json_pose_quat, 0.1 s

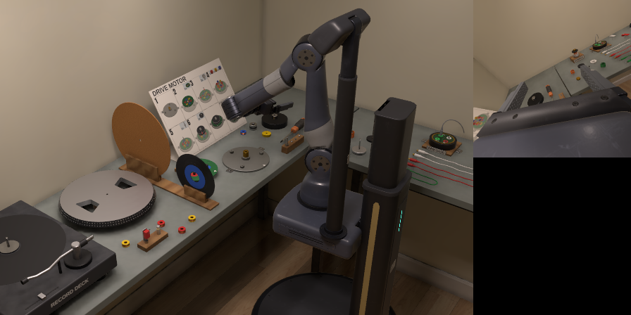R 316 -135 280, -24 -96 -14, -96 26 -14, 110. Base. Camera -664 1680 1261, 46 -72 -51, -84 -54 0
{"arm": {"position": [0.316, -0.135, 0.280], "rotation": [0.486, 0.421, -0.628, 0.438], "gripper": 0.110}, "base": [0.000, 0.000, 0.000]}

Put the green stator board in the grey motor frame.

{"arm": {"position": [0.313, -0.132, 0.281], "rotation": [0.486, 0.420, -0.628, 0.440]}, "base": [-0.024, 0.026, 0.000]}
